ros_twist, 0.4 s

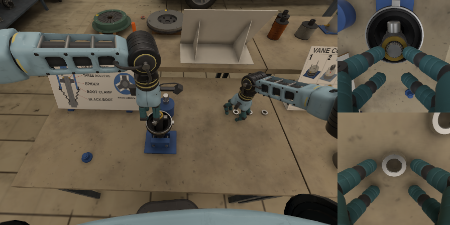R 523 -363 14, 0 0 -100, -75 -66 0, 38, tips 19 -27 131, 19 27 131, -19 27 131, -19 -27 131. L 409 26 241, 1 0 -100, -100 9 -1, 19, tips 19 18 131, 19 -18 131, -19 -18 131, -19 18 131. Base. Head -4 56. Camera 124 -6 662, 55 -4 -83, -8 -100 0

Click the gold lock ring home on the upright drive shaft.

right_twist: {linear: {x: 0.000, y: 0.000, z: 0.000}, angular: {x: 0.00, y: 0.00, z: 0.00}}
right_gripper: {position: 0.037}
right_thumb: {thumb_x: 0.000, thumb_y: 0.003, thumb_z: 0.000}
right_index: {index_x: 0.000, index_y: 0.000, index_z: 0.000}
right_middle: {middle_x: 0.000, middle_y: 0.000, middle_z: 0.000}
right_ring: {ring_x: 0.000, ring_y: 0.000, ring_z: 0.000}
left_twist: {linear: {x: -0.001, y: 0.001, z: -0.026}, angular: {x: 0.00, y: 0.00, z: 0.00}}
left_gripper: {position: 0.020}
left_thumb: {thumb_x: 0.000, thumb_y: 0.000, thumb_z: 0.000}
left_index: {index_x: 0.000, index_y: 0.000, index_z: 0.000}
left_middle: {middle_x: 0.000, middle_y: 0.000, middle_z: 0.000}
left_ring: {ring_x: 0.000, ring_y: 0.000, ring_z: 0.000}
cmd_vel: {linear: {x: 0.000, y: 0.000}, angular: {z: 0.000}}
head: {pan: 0.00, tilt: 0.00}
